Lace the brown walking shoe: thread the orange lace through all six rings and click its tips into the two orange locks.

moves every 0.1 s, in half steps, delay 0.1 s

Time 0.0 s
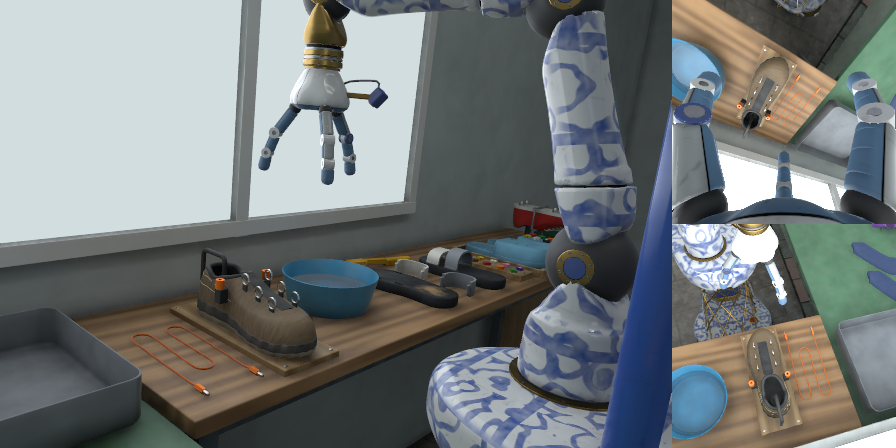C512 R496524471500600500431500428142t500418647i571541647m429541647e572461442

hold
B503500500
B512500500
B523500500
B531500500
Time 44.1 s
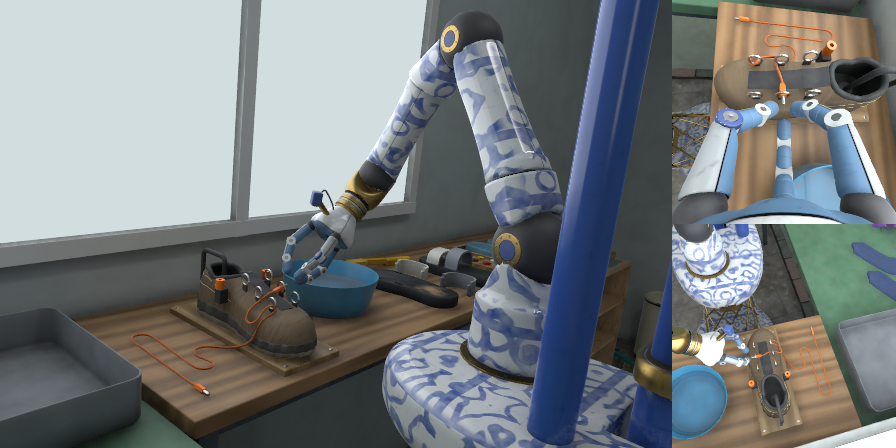C512 R491577503444571457458521589016t500484647i514509647m486508646e553472483

R491514493
hold
hold
hold
R496506500495500492500
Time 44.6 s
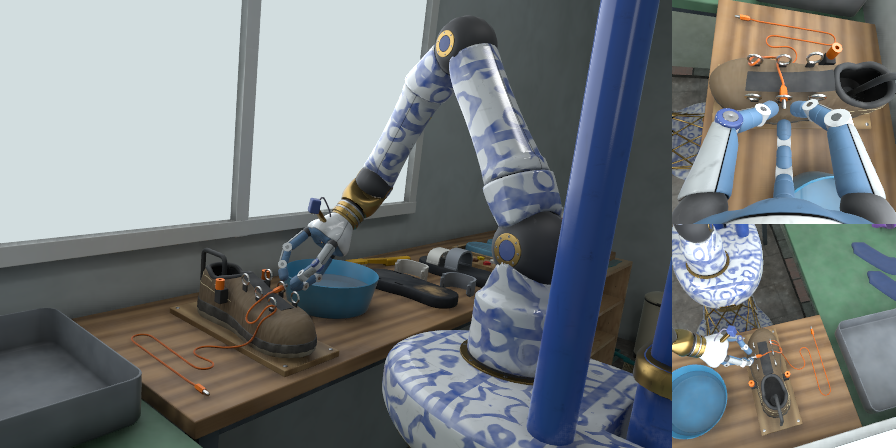C512 R489579502444571457457520588016t500484647i514509647m486508646e551473485

R494512498491500487500
R492512497493500490500
R494508494t500503499i498498500m502499500
R496504494i497498499m503499499
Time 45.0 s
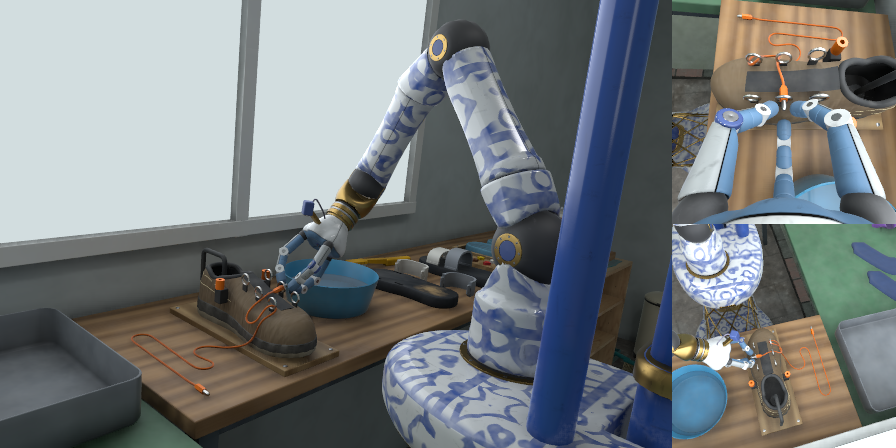C512 R488581501448572454458526587016t500484647i514509647m486508646e549475486

Rt500506498i493496497m507496497
R498500498t500501500i500499500m500499500
Rt500502499i497498499m503498499
Rt500505498i494496497m506497497
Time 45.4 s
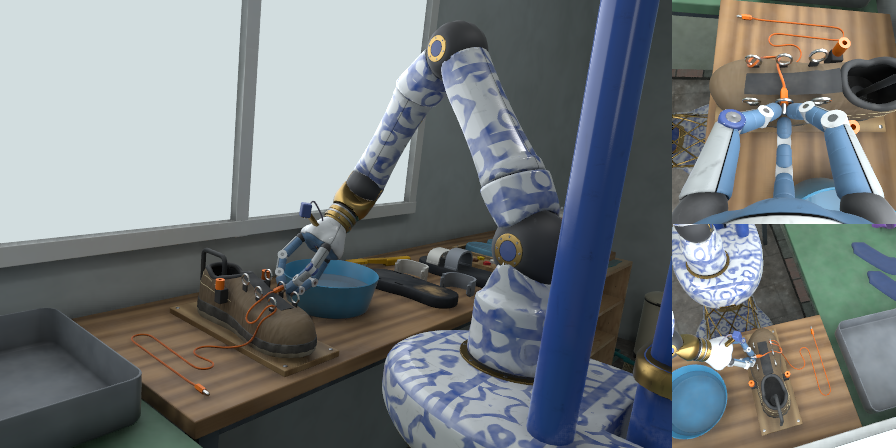C512 R488582501448572454458526587007t500488646i510506645m491506645e548475486

Rt500503499i496497498m504498498
Ri498499499m501499499
Rm499500501
Ri499498499
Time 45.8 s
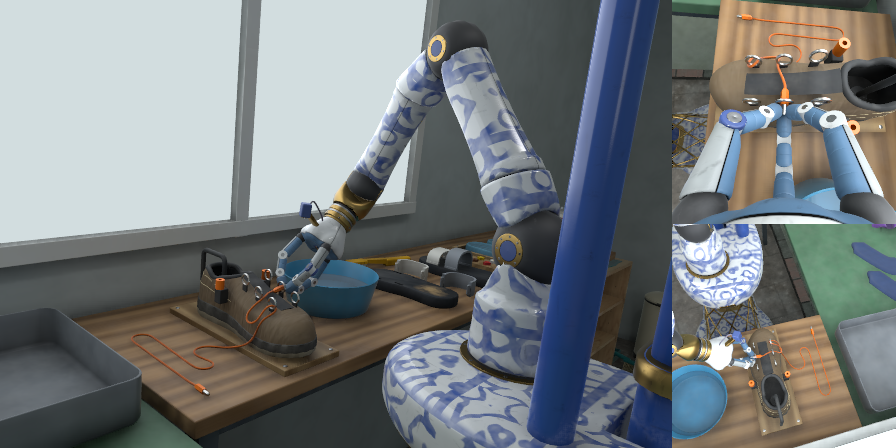C512 R488582501448572454458526587003t500489646i509506645m493504643e548475486

hold
hold
Rt500501500i500499500
Rt500499500i500501500
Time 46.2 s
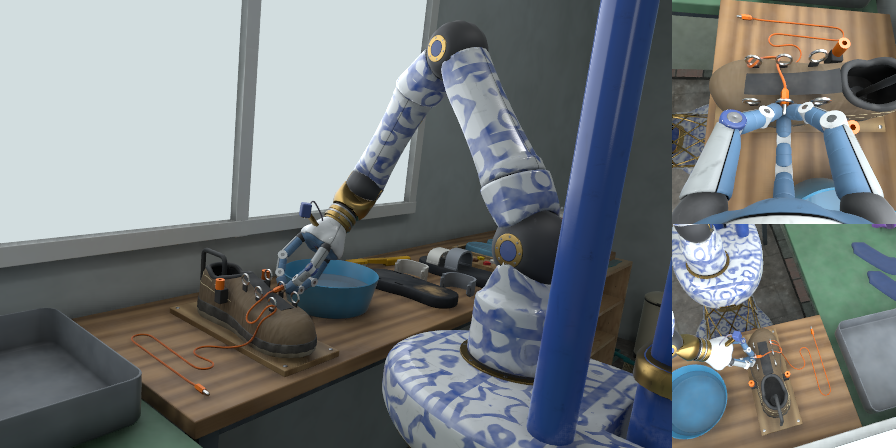C512 R488582501448572454458526587004t500489646i509506645m493504644e548475486

Rt500498500i501501500m499501500
Rt500497500i502501500m498501500
hold
hold
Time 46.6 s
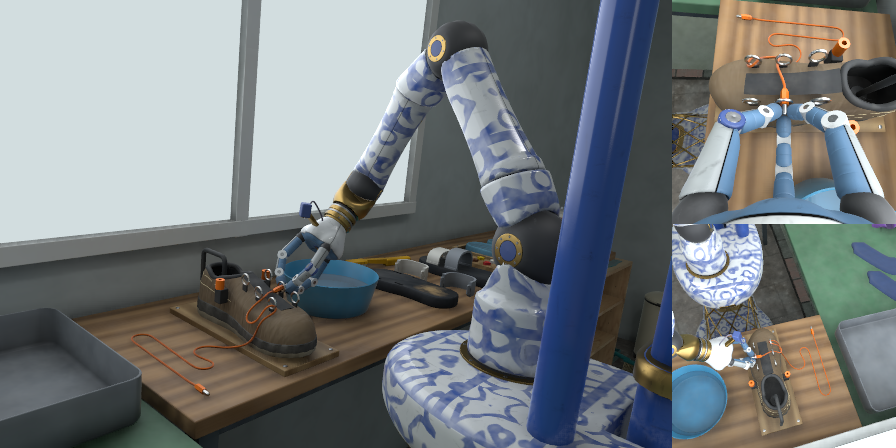C512 R488582501448572454458526587006t500488645i510507645m492504644e548475486

Ri500500499
Ri499500500
hold
hold
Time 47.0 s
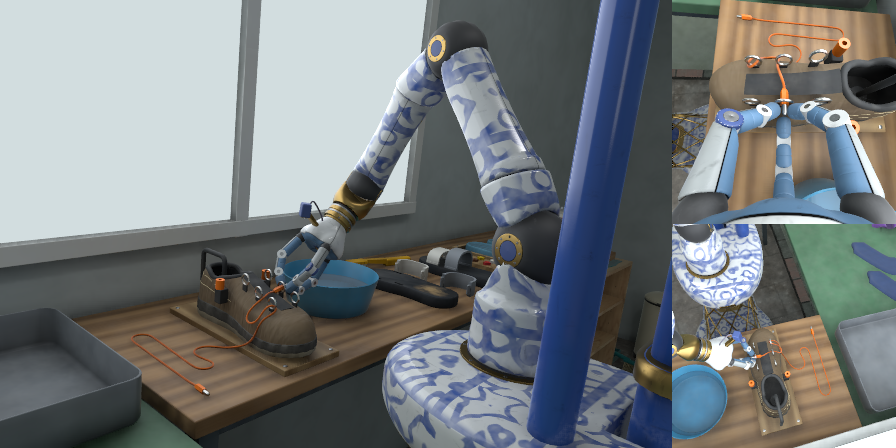C512 R488582501448572454458526587009t500486646i511507645m491505644e548475486

R502500502498500498500
Rt500501501i501499501m498502502
Rt500501500i500498500m500500501
R498498498t500505498i495496497m505498498
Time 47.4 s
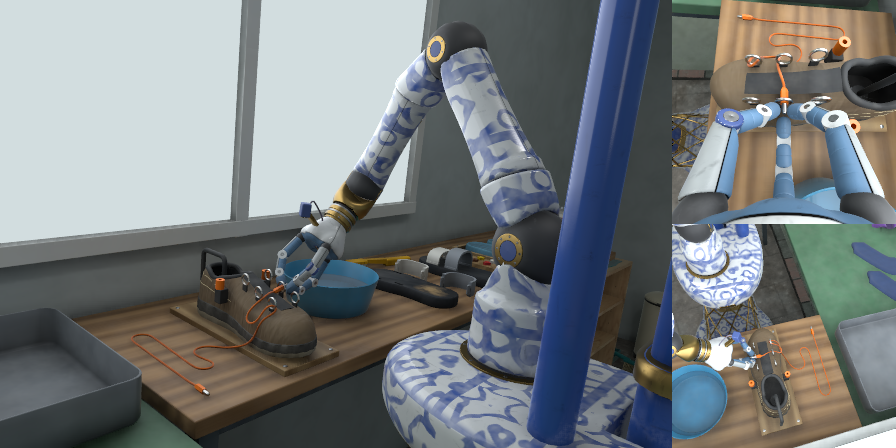C512 R488582501449572453458527587009t500486646i510507645m490505645e548475486

Rt500503500i498498501m502499501
Rt500501501i501500501m502499501
Rt500497501i504501502
Rm503498501
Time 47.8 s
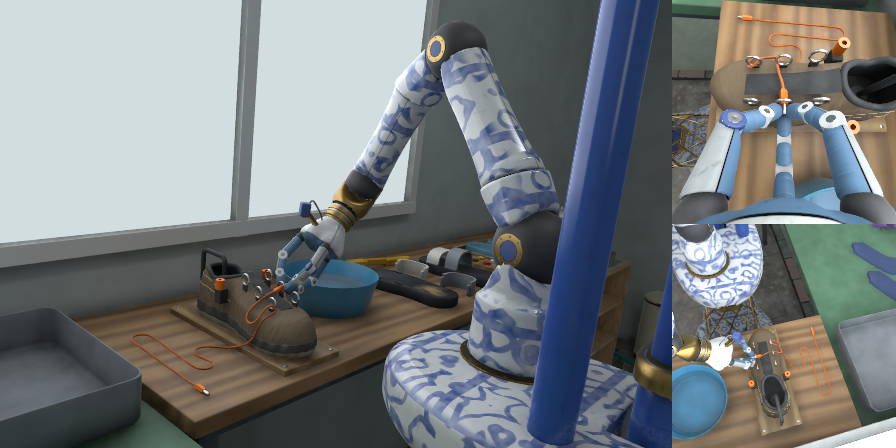C512 R488582501449572453458527587005t500489646i510506646m492505646e548475486

Rm503498500
R500500498t500499501i499499500m501500500
Rt500503499i495497497m503498497
Rt500506498i491494495m507496495
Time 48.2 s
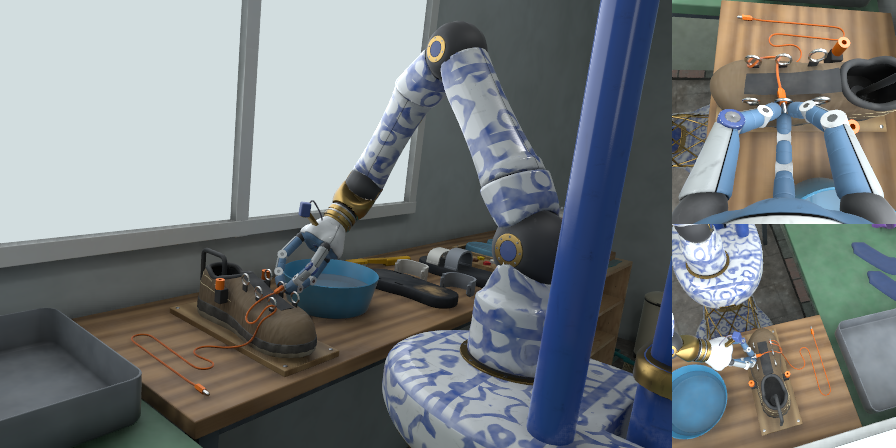C512 R488582501449572453458527587005t500488646i511507647m495503646e548475486

Rt500507497i491495495m507496495
Rt500507497i491495496m507496496
Ri494496497m504498498
Rt500504499i496496498m503499499
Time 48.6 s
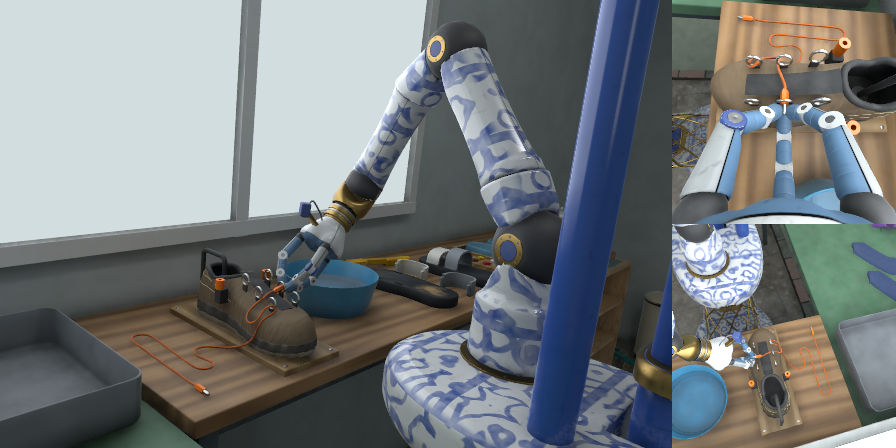C512 R488582501449572453458527587000t500490645i507505645m498501643e548475486

Rt500501500i499498499m500501500
Rt500499502i501500502m498502503
Rt500503501i498498501m499501502
Rt500494501i505502501m490506502
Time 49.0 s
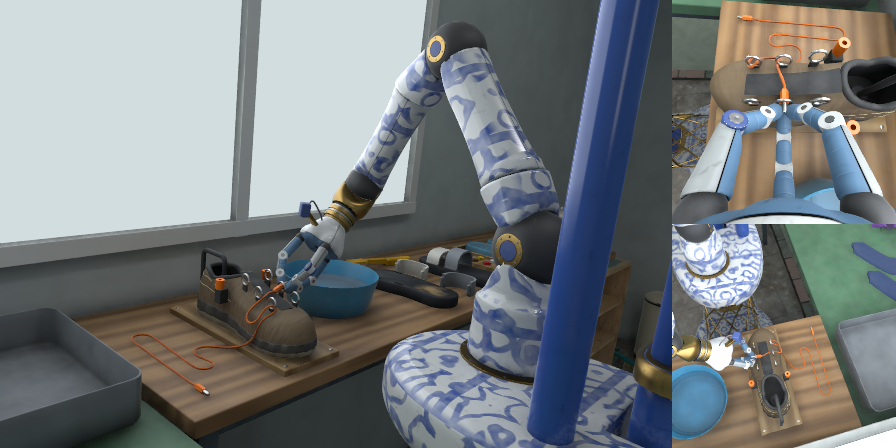C512 R488582501449572453458527587000t500490646i509506646m496502645e548475486

Rt500492499i505502499
Rt500491499
Rt500492501
Rt500498501m498501500
